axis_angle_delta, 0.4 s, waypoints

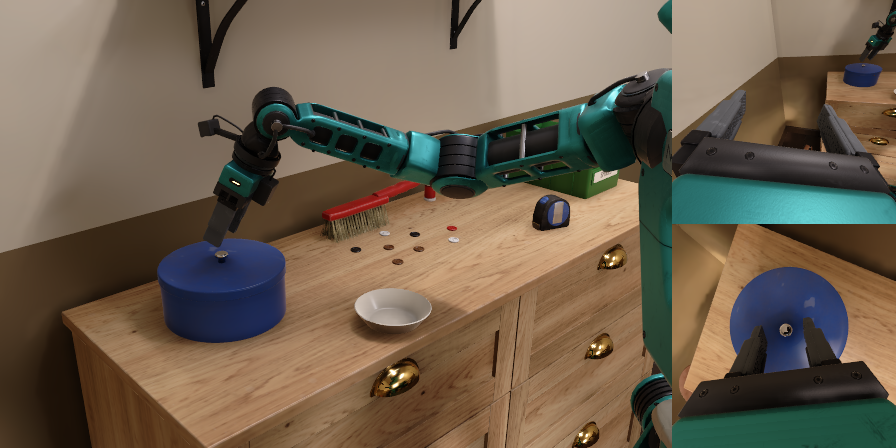R 632 -353 146, 44 -9 -89, -21 -98 0, 48. L 286 370 275, 88 -46 -7, -46 -84 -28, 94. Camera 388 637 557, 6 -93 -37, -100 -6 -1

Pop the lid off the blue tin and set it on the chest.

right position: 0.5 -0.1 -3.7; gripper: 3.2
left position: 0.0 0.0 0.0
